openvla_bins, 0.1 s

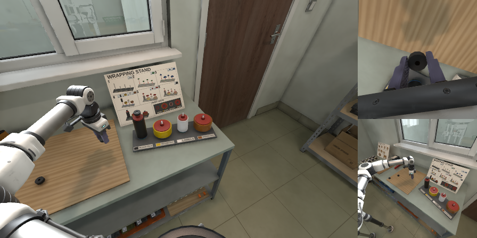R -329 85 682, 0 73 68, -86 -35 37, 31. Base. Camera 661, 0 -74 -67

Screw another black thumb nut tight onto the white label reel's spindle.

144 119 130 128 119 119 58 128 128 128
